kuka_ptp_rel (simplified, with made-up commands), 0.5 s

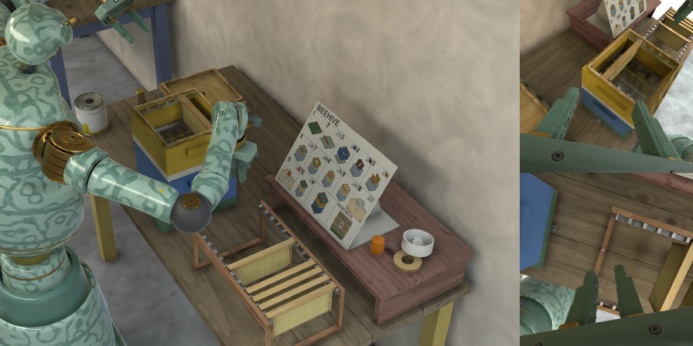R joints 78 57 -61 110 118 -115 56, 501 -279 294, 14 9 -99, 51 -86 -1, 20. L joints 86 78 -55 118 135 -74 0, 476 250 458, 38 -66 -64, -87 -50 0, 62. Torso joints 272. Base. Camera -294 -1726 1664, 39 66 -64, 86 -51 0

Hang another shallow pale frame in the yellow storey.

R: PTP_REL {A1 -9.15, A2 13.38, A3 2.39, A4 -2.17, A5 -7.96, A6 12.59, A7 -0.41}
